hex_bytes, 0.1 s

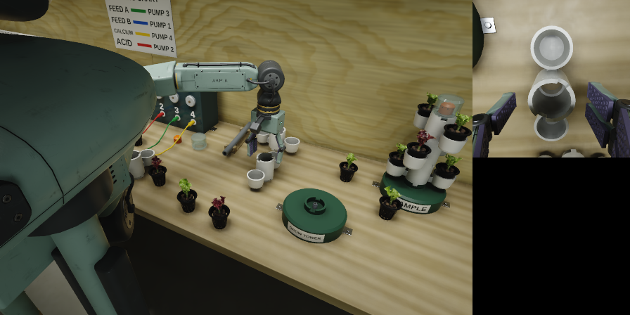R 87 508 749, 0 100 0, -84 0 54, 82. Base. Camera 606, 0 57 82, 100 1 0

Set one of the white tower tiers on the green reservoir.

7FE7FC85C800800800512800800800
